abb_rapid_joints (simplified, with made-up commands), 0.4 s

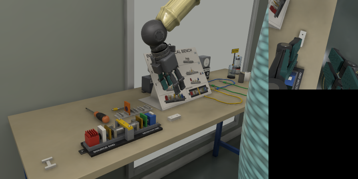R joints 130 22 36 120 101 71 163, 624 -186 183, 4 -47 -88, -100 -7 -1, 54. Torso joints 776. Camera 27 367 433, 80 -50 -32, -53 -85 0
MoveAbsJ [130.1,21.7,36.4,120.0,101.5,71.0,163.1], v10, fine, tool0;
g_MoveTo 54.4;
Set_torso [776.2];

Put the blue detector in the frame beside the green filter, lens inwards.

Stop;
